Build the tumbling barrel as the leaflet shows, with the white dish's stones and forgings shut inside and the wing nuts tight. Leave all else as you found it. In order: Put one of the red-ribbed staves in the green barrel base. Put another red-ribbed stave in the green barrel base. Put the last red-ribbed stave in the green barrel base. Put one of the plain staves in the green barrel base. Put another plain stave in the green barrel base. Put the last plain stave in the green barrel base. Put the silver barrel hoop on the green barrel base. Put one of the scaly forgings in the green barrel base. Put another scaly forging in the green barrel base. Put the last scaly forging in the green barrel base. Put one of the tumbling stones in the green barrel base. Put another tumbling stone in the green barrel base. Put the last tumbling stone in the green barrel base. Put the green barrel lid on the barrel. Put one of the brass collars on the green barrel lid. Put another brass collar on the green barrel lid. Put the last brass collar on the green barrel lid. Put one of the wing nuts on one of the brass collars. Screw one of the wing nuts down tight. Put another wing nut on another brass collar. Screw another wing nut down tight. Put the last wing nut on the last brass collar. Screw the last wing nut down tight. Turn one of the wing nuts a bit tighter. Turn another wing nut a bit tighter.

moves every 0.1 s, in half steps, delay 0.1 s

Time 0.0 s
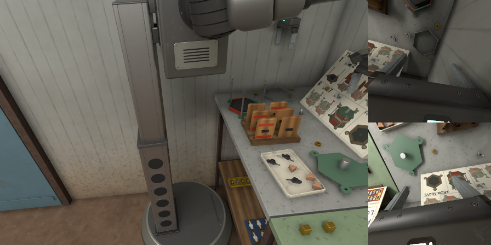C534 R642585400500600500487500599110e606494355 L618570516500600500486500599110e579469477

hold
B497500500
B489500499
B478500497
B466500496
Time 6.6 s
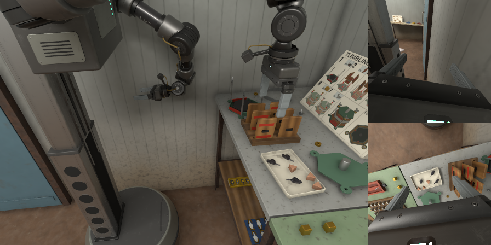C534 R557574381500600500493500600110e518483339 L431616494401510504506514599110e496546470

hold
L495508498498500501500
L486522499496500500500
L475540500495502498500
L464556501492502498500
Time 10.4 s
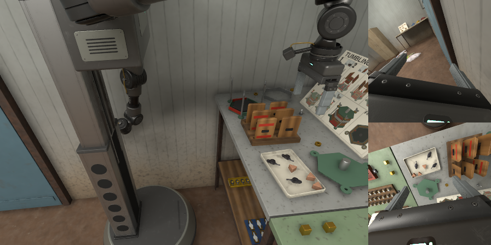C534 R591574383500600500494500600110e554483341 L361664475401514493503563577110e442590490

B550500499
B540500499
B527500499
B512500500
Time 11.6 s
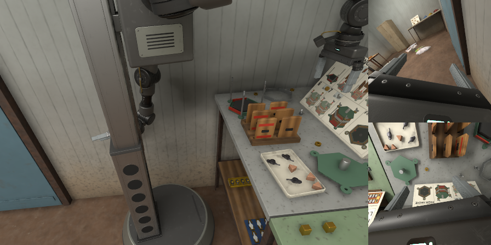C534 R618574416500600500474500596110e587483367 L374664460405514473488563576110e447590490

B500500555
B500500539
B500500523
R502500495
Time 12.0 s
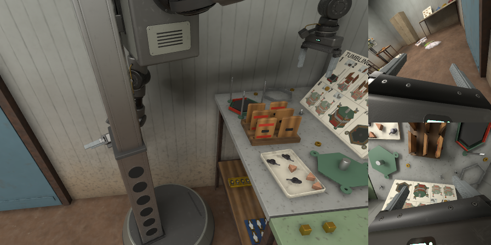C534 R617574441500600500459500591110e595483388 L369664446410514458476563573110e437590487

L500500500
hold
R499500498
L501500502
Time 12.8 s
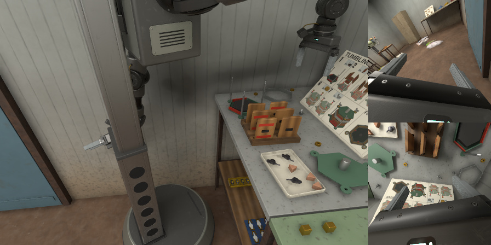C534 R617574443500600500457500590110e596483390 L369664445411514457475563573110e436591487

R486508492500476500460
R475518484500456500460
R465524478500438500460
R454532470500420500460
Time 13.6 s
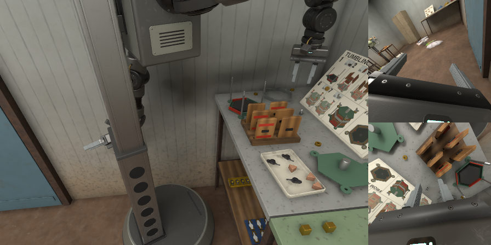C534 R603584434500600500404500527034e597483381 L369664445411514457475563573110e436590487

R442540465499402503500
R444540464499404503500e504530478
R445538466500404500500e504532478
R444538464500402500500e504536478
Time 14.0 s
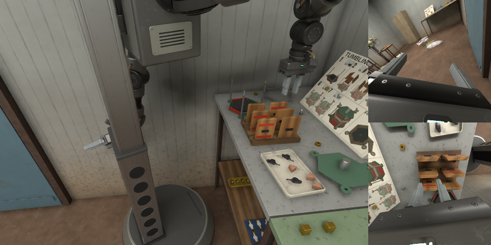C534 R591592427500600500409500459034e597488376 L369664445411514457475563573110e436591487

R445538466500402500500e504542478
R444540464500402500500e501542481
R447538465500406500500e501532488
R452536469500414500500e500538487
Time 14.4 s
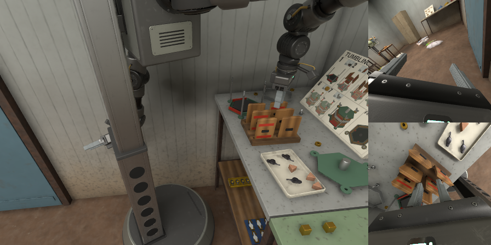C534 R580600420500600500455500411034e598496373 L369664445411514457475563573110e436591487

R456532474500426500500e498546483
R470524482500448500500
R482516487500466500500
R493506495500484500500
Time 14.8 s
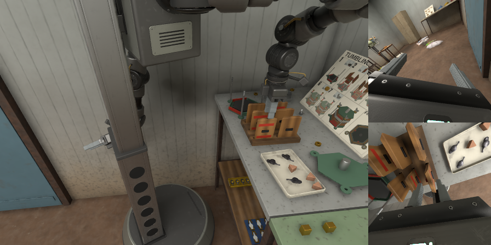C534 R573606415500600500498500400034e598502371 L369664445411514457475563573110e436590487

hold
hold
hold
R499510503500498500500
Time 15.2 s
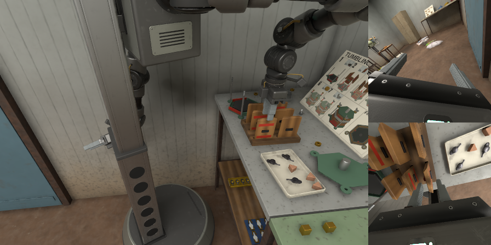C534 R572606414500600500505500400034e597503371 L369664445411514457475563573110e436590487

R500518504
R500524504500498500500
R501522502
R500522500
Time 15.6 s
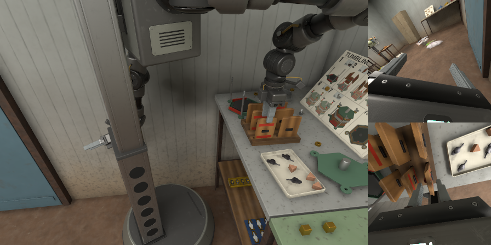C534 R572611415500600500506500400034e597506372 L369664445411514457475563573110e436590487

R500518500500500500466
R500510500
hold
hold
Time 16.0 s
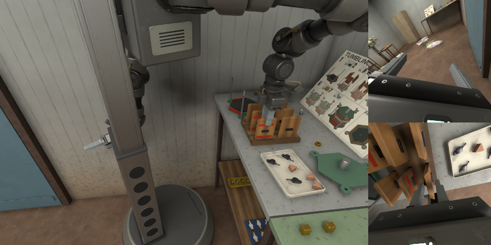C534 R572613415500600500507500400014e597508372 L369664445411514457475563573110e436590487

hold
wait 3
R500486500
R500468500
R501438506
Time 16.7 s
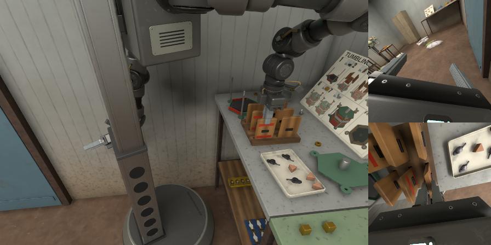C534 R572612415500600500506500400011e597508372 L369664445411514457475563573110e436591487

R501414511
R503394521e502410512
R504388532e498402522
R504396554e493410542
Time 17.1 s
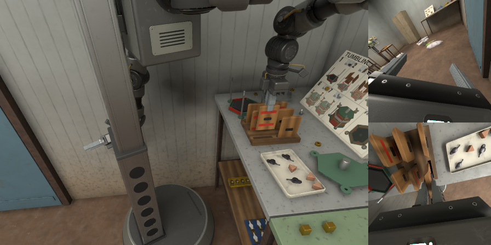C534 R572593418500600500506500400011e598490373 L369664445411514457475563573110e436591487

R503418573498504501500e491432559
R499444598498516501500e489454585
R494464615500532500500e484476604
R482478626500552500500e480490613
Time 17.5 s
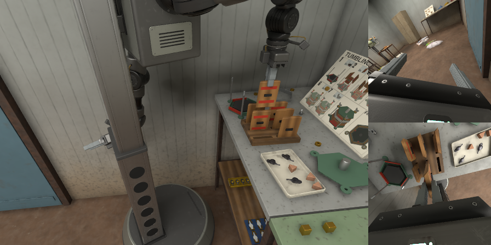C534 R572578434500600499499499400011e595480390 L369664445411514457475563573110e436591487

R468486626500570500500e473500617
R454492621502582499500e465512617
R446500614502586499500e462518610
R446520593502576499500
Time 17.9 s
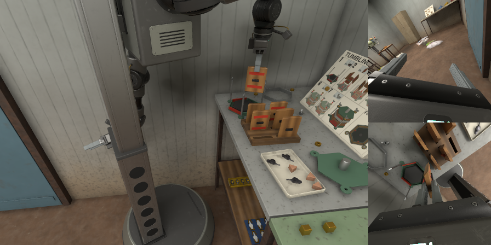C534 R566576459500600499451499413011e589481413 L369664445411514457475563573110e436591487

R453546573500560500500
R468576547502538499500
R481600524502522499500
R494606506
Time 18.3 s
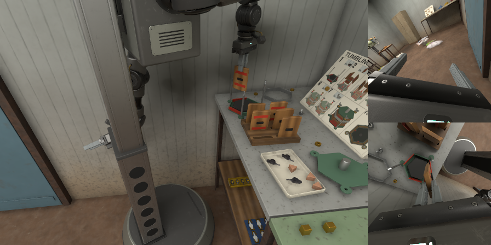C534 R557587473500600500422500437011e583494426 L369664445411514457475563573110e436591487

R499600498e491570509
R501576497
R500546500
R500522500500500500500
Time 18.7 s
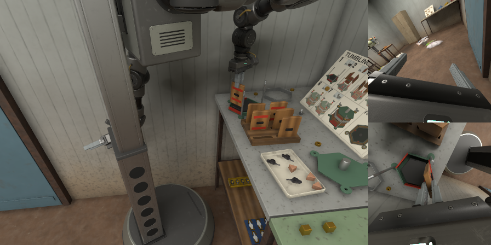C534 R557605473500600500421500439011e582506428 L369664445411514457475563573110e436590487

hold
hold
hold
hold
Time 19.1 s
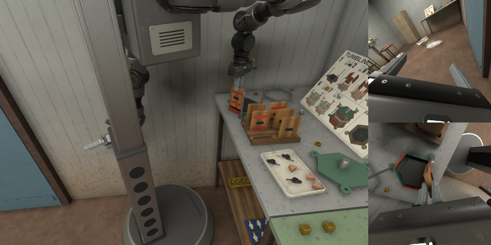C534 R557607473500600500421500439011e582507428 L369664445411514457475563573110e436590487

hold
R503502501
R504504500
R504506500
R504508500
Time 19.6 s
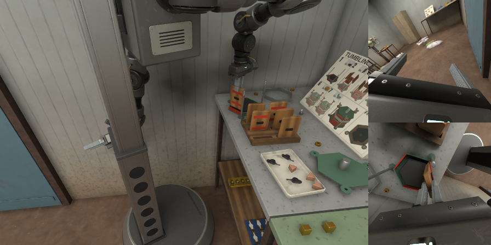C534 R557607474500600500421500439011e582507428 L369664445411514457475563573110e436590487

R502516499
R500522500
R497524499
R500520500
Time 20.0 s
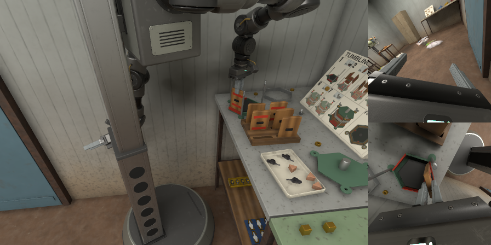C534 R557611474500600500421500439011e581510428 L369664445411514457475563573110e436590487

R500512500
hold
hold
R500500500500500500519
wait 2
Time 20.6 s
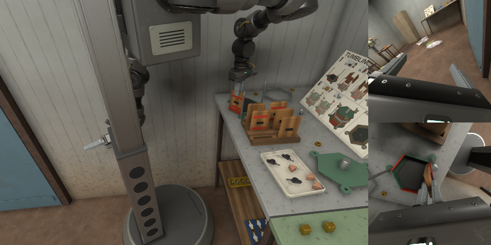C534 R557613474500600500421500439011e581511428 L369664445411514457475563573110e436590487

hold
hold
hold
hold
hold
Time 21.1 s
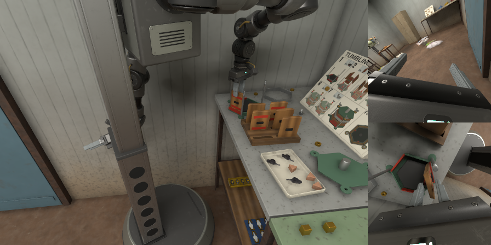C534 R557613474500600500421500439030e581511428 L369664445411514457475563573110e436590487

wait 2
R500488500
R501472497500498500500
R503448489500492500500
R506430478500486500504
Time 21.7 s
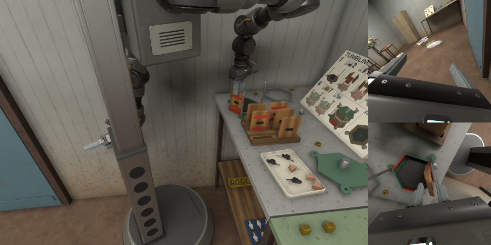C534 R558608473500600500422500437030e582507427 L369664445411514457475563573110e436590487

R515428456500472500500e529432461
R522440431500458500500
R530468409500444500500
R534494395498436501500
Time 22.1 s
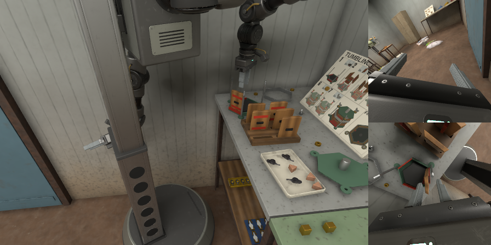C534 R562596460501600500443501418034e589495415 L369664445411514457475563573110e436590487

R535520388498432501500
R536536390500432500500e531508406
R529544402501438502500
R524540419500448500500
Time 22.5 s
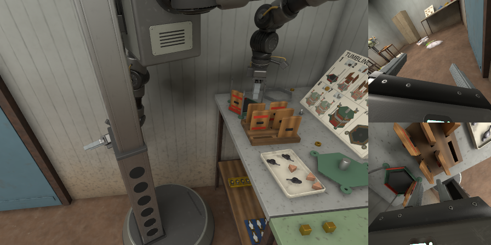C534 R569602438500600501486501401034e596497396 L369664445411514457475563573110e436591487

R518532440498462501500
R512520464498476501500
R507510483500488500500e503514476
hold
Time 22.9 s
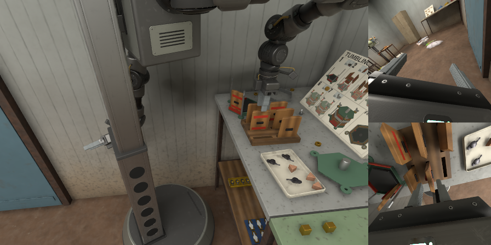C534 R571606429500600500506500400034e597500388 L369664445411514457475563573110e436590487

hold
hold
R501508497500498500500
R503518496500496500500
R503524496
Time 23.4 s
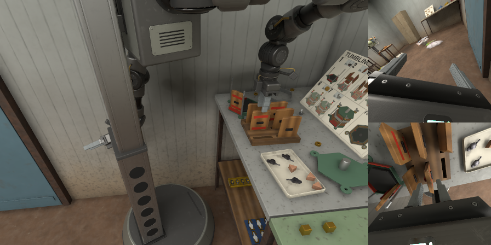C534 R571608429500600500507500400034e597502387 L369664445411514457475563573110e436590487

R501522497
R499520498
R500518500500500500466
hold
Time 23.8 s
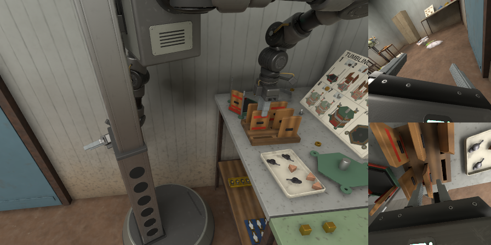C534 R572612429500600500507500400034e597505387 L369664445411514457475563573110e436590487

R500504500
hold
hold
hold
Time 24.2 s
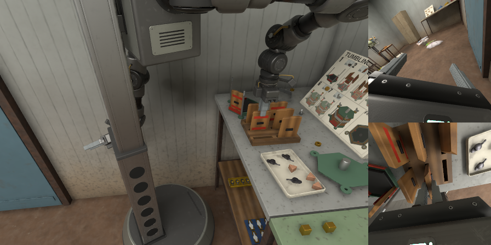C534 R572613429500600501507501400011e597506387 L369664445411514457475563573110e436590487

hold
hold
R499486498
R500468500497498499500
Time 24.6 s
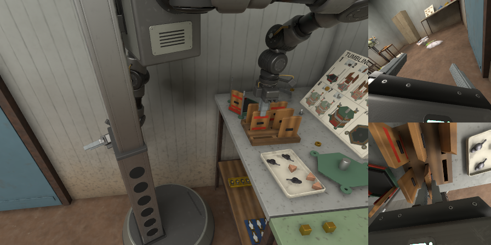C534 R572613429500600501507501400011e597505386 L369664445411514457475563573110e436590487

R503438505497496499500
R504412512500492500500
R505390522500486500500e498406505
R506384533500478500500e491400516
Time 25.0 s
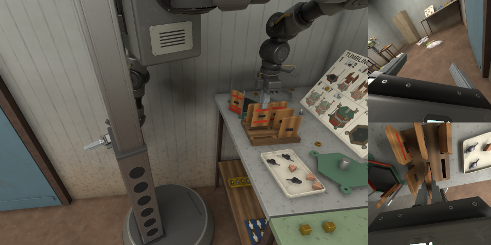C534 R572602430500600500510500401011e597497387 L369664445411514457475563573110e436590487

R511394553500466500500e484408534
R517416573498454501500
R526444598498438501500
R531468615500428500500
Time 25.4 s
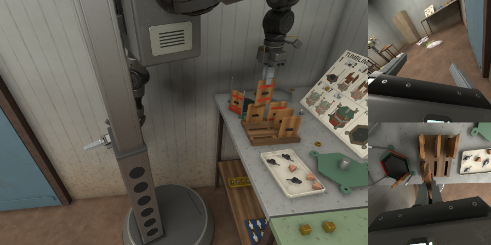C534 R575579442500600500537500407011e594477396 L369664445411514457475563573110e436591487

R532484626502420499500
R531494624502420499500
R528516610502428499500e461510596
R522540586502442499500e465526583
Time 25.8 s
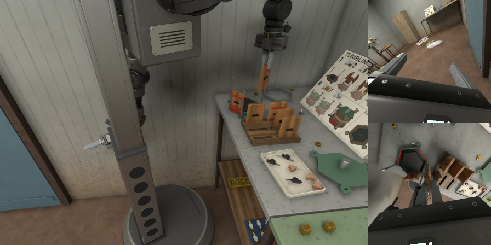C534 R581577467500600499580500440011e586476416 L369664445411514457475563573110e436591487

R515574558502460499500e474552566
R510600531502478499500
R506610511
R503604501502498499500e499592512
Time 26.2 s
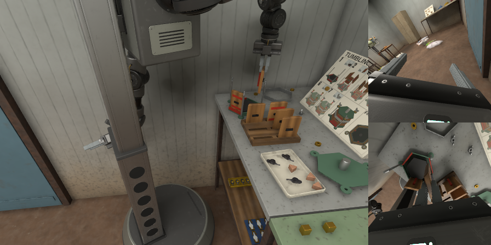C534 R584592478499600500593500462011e582490427 L369664445411514457475563573110e436591487

R499576498e503574501
R498550496
R501524497
hold
